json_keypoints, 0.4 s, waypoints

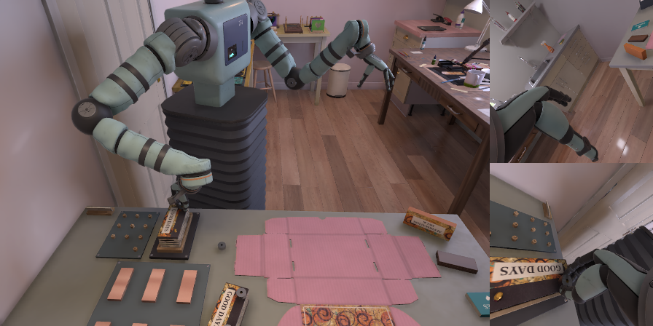R 69 -427 899, 0 0 -100, -88 48 0, 15, tips 12 26 104, 20 54 106, 5 53 105. L 525 183 1116, 0 0 -100, -100 0 0, 81, tips 13 10 103, 18 -89 104, 3 -90 105. Base. Camera 525 -971 1519, -34 75 -57, 92 40 -3
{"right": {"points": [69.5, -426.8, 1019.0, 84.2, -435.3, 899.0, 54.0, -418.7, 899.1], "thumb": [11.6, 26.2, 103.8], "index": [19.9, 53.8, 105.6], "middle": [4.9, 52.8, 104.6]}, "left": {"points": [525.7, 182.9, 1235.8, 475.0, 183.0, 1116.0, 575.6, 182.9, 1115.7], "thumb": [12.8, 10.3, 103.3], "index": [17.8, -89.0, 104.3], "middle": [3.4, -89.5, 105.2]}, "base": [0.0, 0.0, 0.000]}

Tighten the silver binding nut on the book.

{"right": {"points": [68.5, -427.6, 1018.7, 80.9, -438.5, 898.7, 56.8, -415.9, 898.7], "thumb": [11.3, 25.0, 103.8], "index": [19.6, 54.4, 105.7], "middle": [5.1, 53.9, 104.8]}, "left": {"points": [525.3, 183.4, 1235.7, 474.7, 183.4, 1115.9, 575.3, 183.3, 1115.6]}, "base": [0.0, 0.1, 0.000]}
